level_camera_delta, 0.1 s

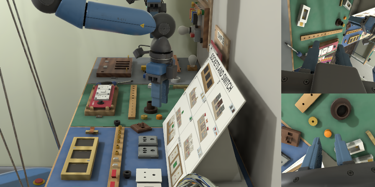R 60 452 1204, -1 100 0, 51 1 86, 29. L 51 312 1542, 1 70 -71, -1 -71 -70, 36. Base. Camera 510, 0 34 94, 100 -1 0

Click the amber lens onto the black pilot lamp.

R499499500500500500500 L500500500500500500500 B500500500
